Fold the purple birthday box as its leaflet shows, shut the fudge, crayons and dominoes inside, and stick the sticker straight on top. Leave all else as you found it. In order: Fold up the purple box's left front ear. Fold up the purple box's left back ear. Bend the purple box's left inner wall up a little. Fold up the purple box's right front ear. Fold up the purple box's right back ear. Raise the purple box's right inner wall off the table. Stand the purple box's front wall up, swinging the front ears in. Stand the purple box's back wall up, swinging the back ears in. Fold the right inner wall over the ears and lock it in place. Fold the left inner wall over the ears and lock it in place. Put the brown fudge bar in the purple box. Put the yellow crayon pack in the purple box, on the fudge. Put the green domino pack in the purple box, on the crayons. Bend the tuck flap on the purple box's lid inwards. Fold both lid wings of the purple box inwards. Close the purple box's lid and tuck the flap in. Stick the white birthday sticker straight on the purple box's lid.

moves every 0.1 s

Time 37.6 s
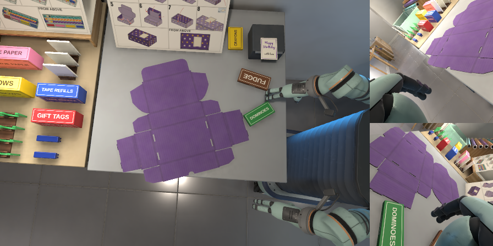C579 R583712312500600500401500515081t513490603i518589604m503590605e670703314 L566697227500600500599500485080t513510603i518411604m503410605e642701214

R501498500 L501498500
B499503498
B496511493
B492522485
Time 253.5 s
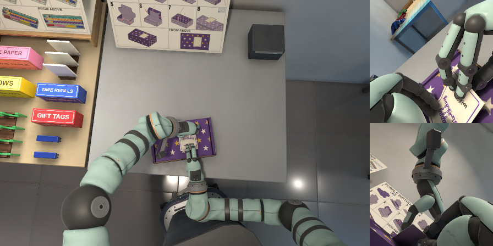C579 R505719271486546588502412547000t513533604i517541605m504543604e583702219 L504722284500600500403500476022t513478604i517443605m503444605e455631232

L499504499
hold
hold
Rt501507498i500498500m500499500
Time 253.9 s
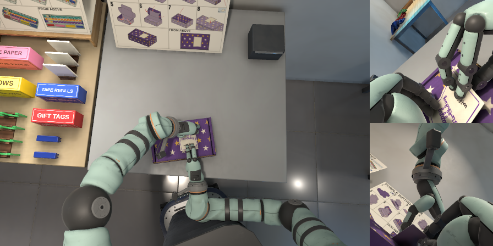C579 R505719271486546587502412547000t513533604i517541605m504543604e583702219 L504722284500600500403500476022t513478604i517443605m503444605e455631232

R500497500t501500500i500501500m500499500
R500496500t500499500i500501500m500501500
R500496499t500498500i500501500m500502499 Li501500501
Rt500498500i500502501m500503500 Lt499499500m500499501
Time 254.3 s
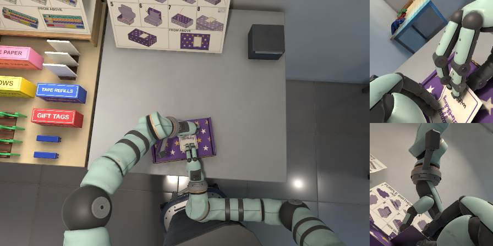C579 R505718271486546587502412547001t513530604i518542605m504544604e584702219 L504722284500600500403500476022t513478604i518444605m503444605e455631232

R500497498t500498500i500503501m500503500
R501497493t500494500i500510501m500507501
R502498488t500493500i500511501 Lt498499500i500499500
R503497483t500495499i500508499
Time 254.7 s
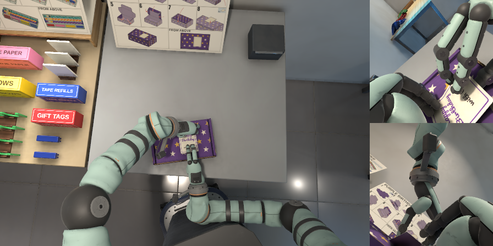C579 R505718269486546587502412547016t513522605i517549607m504551605e584702218 L504722284501600500403500476020t514477604i518444605m504444605e455631232

R507494479m500503500e507501493 Lm500498501
R518485477
R530477475m500501500 Lt496501500i499498500
R536475476t499502499
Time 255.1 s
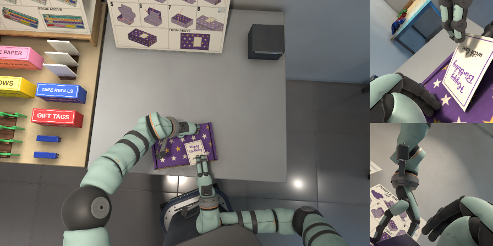C579 R515711259486547587502412548019t513520604i518552605m504553605e593702214 L504722284500600500403500476020t513477604i518444605m504444605e455631232

R533477480t499502500 Lt497502500
R520486489
R506495497
Rt500501500 Lm500498502
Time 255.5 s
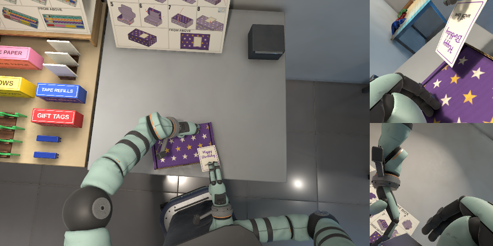C579 R522706254486547587502412547018t512522604i518552605m504553605e602701211 L504722284500600500403500476021t513477604i517443605m504444605e455631232

hold
Lt497502501
Rt500501501 Lm500497502
hold
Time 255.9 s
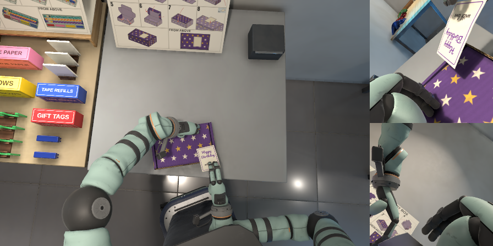C579 R522706255486546587502412547017t512523604i518552605m504553605e602701211 L504722284500600500403500476021t513477605i517443605m504444605e455631232

Lt497503500i500501500
hold
hold
L499499497m499496502
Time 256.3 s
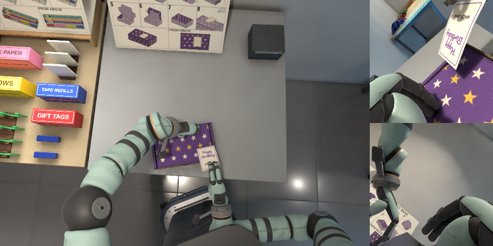C579 R522706255486546587502412547017t512523605i518552605m504553605e602701211 L504722284500600500403500476021t512478604i517443605m503444605e455631232

L499491494t496503500
R500498499 L501489484t500501500
L503493473t502499500m500501499
L504500473
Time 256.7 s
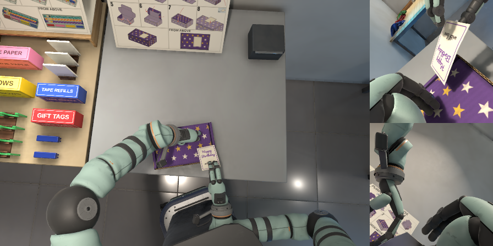C579 R522706255486546587502412547017t512523605i518552605m504553605e602701211 L505720276500600500403500476024t511480605i517444605m503442606e451625232

L502505481t502498500m501502499
L501508490
Rt501499499 L500509497
L500506500
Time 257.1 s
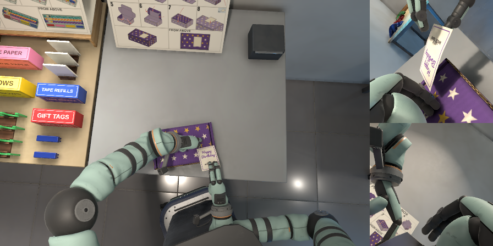C579 R522706255486546587502412547017t513523604i518552605m504553605e602701211 L505722273500600500403500476022t513478605i517444605m504443605e450626231

L499505499
hold
hold
hold
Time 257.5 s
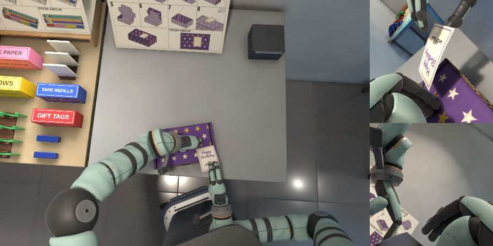C579 R522706255486546587502412547018t513522604i518552605m504553605e602701211 L505722273500600500403500476022t513478604i517444605m504443605e450626231

Rt499500500 L498500500i501500500
R498499501 L496495501t499499500m499500501
R491500507500502500500t499500501e488502506 L488487504
R483501512501504500500 L481480505
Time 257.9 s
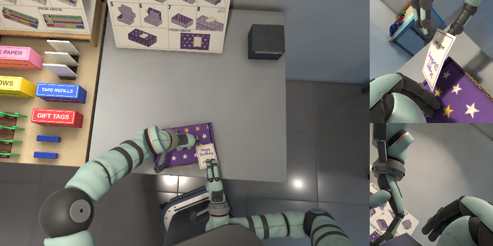C579 R520707257488546588503412547018t512522604i518552605m504553605e600701212 L502719274500600500403500476021t512478604i518444605m503443606e448624231

R479501514501504500500 L476477505m500500499
R479501515500503500500t500501500 L475476504i499500500
R481502514500502500500 L480482502500499500500t501501500
R483505513500501500500 L487488502500498500500
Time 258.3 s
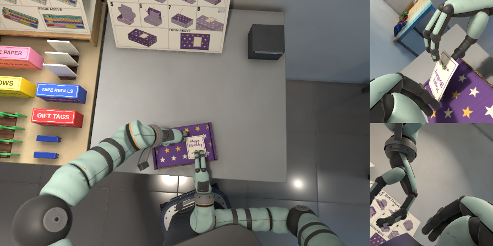C579 R511708264492545589505411546017t512523605i518552605m504553605e589703214 L492711276500600500403500475022t512478604i517444605m503443605e442617228

R485506512 L494494501
R487506510 L498498499
R493503506
hold
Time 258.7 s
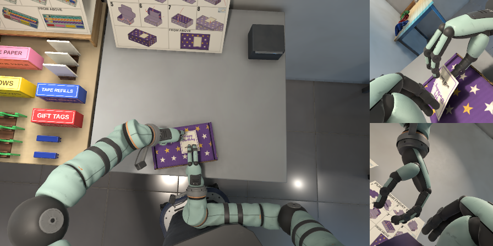C579 R506711268492545589505411546017t512523605i518552605m504553605e583703216 L491710276500600500403500474022t513478604i517444605m503443605e440616228

L501498499
hold
hold
R500499499
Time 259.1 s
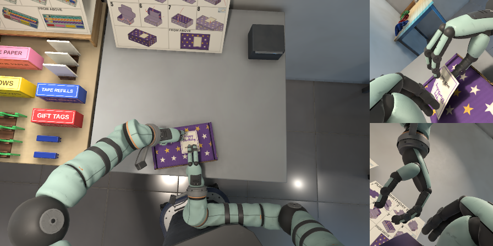C579 R506711268492545589505411546017t512523605i518552605m504553605e583703216 L491710276500600500403500474022t513478604i517444605m503443605e441616228

hold
Rt501500499
R500498499
hold
